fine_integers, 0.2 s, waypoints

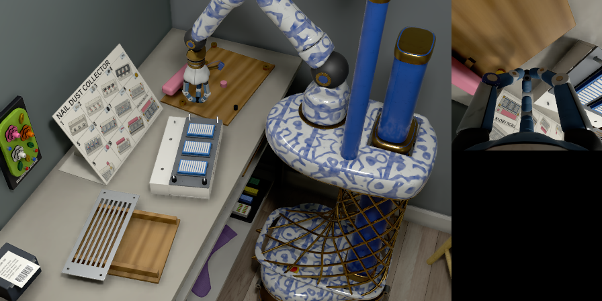R 518 -31 86, 2 -1 -100, -26 97 -1, 11, tips 0 -13 146, 12 6 146, -11 6 147. Base. Camera -214 1438 1462, 28 -65 -71, -92 -38 -1
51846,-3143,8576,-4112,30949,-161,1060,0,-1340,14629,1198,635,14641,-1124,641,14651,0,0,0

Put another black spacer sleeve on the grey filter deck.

51246,943,10752,-4123,30982,-143,0,0,-540,14229,98,135,14041,-30,-53,14056,3,9,1
